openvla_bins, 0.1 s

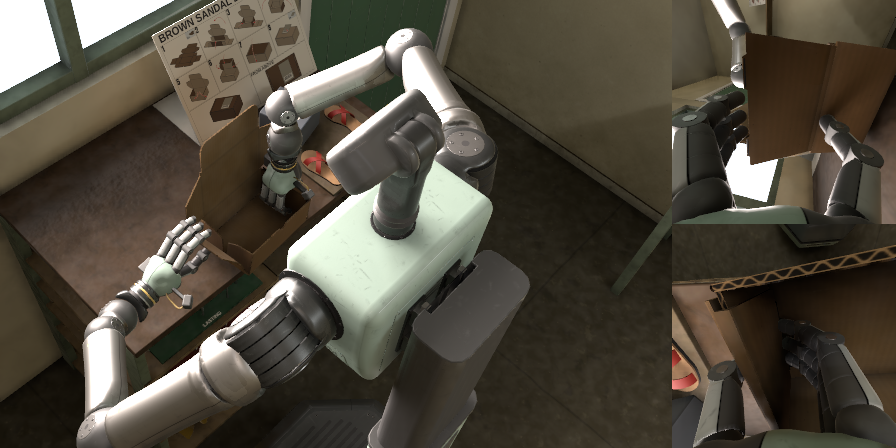R -128 -51 1852, -7 58 81, -66 58 -47, 5, tips 0 -18 144, 23 2 146, 0 5 146, -23 7 146. L -284 35 1631, 67 -67 32, 4 46 89, 86, tips 0 52 145, 23 -52 146, 0 -52 146, -23 -52 147. Base. Camera 2348, 8 -58 -81

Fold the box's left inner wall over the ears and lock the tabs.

128 128 128 128 129 129 0 128 128 128 128 128 128 128 128 128 128 128 128 128 128 128 128 128 128 174 128 128 128 128 128 128 128 128 128 128 128 128 128 128 128
